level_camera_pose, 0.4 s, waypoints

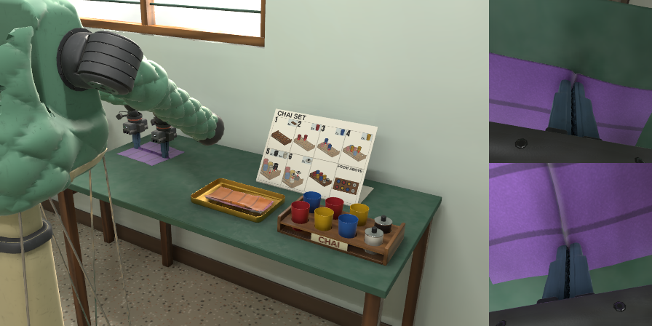R -347 832 2070, 0 100 0, 60 0 80, 2. L -494 832 2181, 0 100 0, 59 0 80, 2. Base. Camera 1626, 0 39 92, 100 -1 0
R413708768500600500560500580002 L377708795500600500559500580002 B500500500

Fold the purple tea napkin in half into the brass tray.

R413707768500600501560500580004 L376707795500600500558500581004
